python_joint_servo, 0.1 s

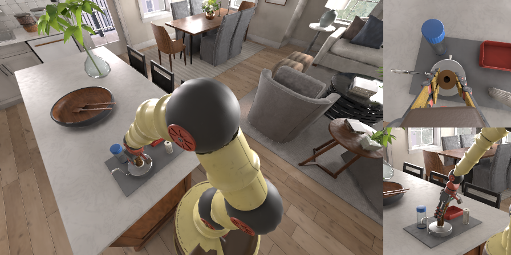R joints -8 -13 40 116 2 16 -1, 502 69 119, 37 6 -93, 14 -99 -1, 38. Torso joints 266. Camera 27 137 837, 43 -47 -77, -73 -68 0
arm.servo_j([-0.139, -0.235, 0.700, 2.020, 0.028, 0.274, -0.023])
arm.gripper.move(0.038)
torso.move(0.266)

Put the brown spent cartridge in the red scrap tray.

arm.servo_j([-0.136, -0.263, 0.667, 2.024, 0.021, 0.330, -0.018])
arm.gripper.move(0.000)
